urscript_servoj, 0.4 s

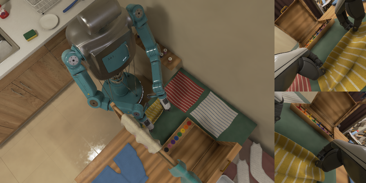R joints 41 12 -48 68 8 -61 48, 572 -116 819, -1 0 -100, 100 -5 -1, 0, tips 15 42 122, 21 56 124, 4 57 125. L joints 35 5 -43 72 1 -64 40, 544 65 818, -2 1 -100, -100 5 2, 0, tips 16 -42 122, 21 -56 124, 4 -58 124. Torso joints 381. Base. Camera 755 -288 2226, -30 19 -94, 66 75 -6
servoj([0.7105, 0.2038, -0.8462, 1.1915, 0.1317, -1.0705, 0.8293]) # right
rq_move(255) # right
set_thumb([0.015, 0.042, 0.122]) # right
set_index([0.021, 0.056, 0.124]) # right
set_middle([0.004, 0.057, 0.125]) # right
servoj([0.6048, 0.0900, -0.7464, 1.2608, 0.0252, -1.1120, 0.6938]) # left
rq_move(255) # left
set_thumb([0.016, -0.042, 0.122]) # left
set_index([0.021, -0.056, 0.124]) # left
set_middle([0.004, -0.058, 0.124]) # left
set_torso([0.381])
set_base([0.000, 0.000, 0.0000])

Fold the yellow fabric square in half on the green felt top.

servoj([0.7087, 0.2158, -0.8406, 1.2449, 0.1269, -1.1051, 0.8326]) # right
set_thumb([0.016, 0.052, 0.118]) # right
set_index([0.021, 0.048, 0.121]) # right
set_middle([0.004, 0.054, 0.124]) # right
servoj([0.6028, 0.1023, -0.7417, 1.3089, 0.0210, -1.1375, 0.6922]) # left
set_thumb([0.017, -0.051, 0.119]) # left
set_index([0.021, -0.049, 0.122]) # left
set_middle([0.004, -0.055, 0.123]) # left
